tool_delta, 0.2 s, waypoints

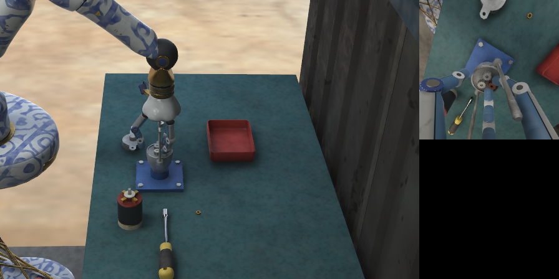R -75 1005 1426, 0 100 0, 100 0 7, 37, tips 0 -48 147, 14 7 149, -14 7 149. Base. Camera 1113, 3 57 82, 100 -4 0

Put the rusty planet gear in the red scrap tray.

R500500482500500500485i494498498m506498497 B500500500
